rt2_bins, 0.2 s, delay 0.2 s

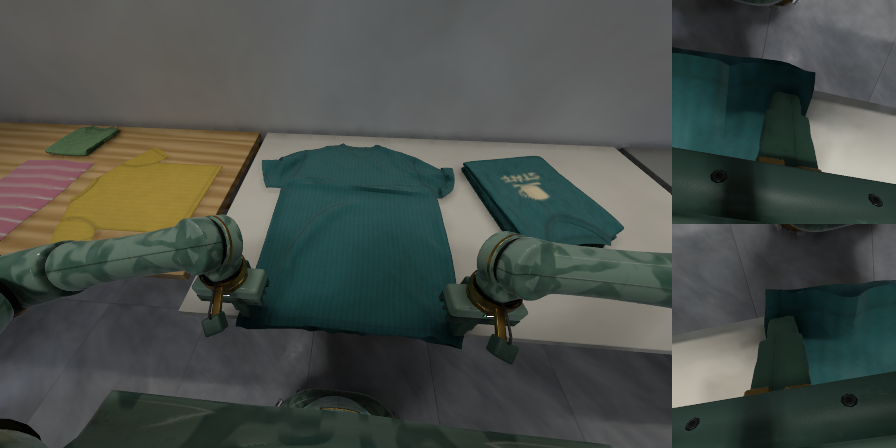R 298 -224 15, -15 -1 -99, -1 100 -1, 0. L 298 202 15, -13 1 -99, -1 100 1, 0. Base. Camera 165 6 488, 62 5 -78, 8 -100 0

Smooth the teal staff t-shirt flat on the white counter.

0 128 128 132 128 128 128 255 128 128 132 128 128 128 255 128 128 128
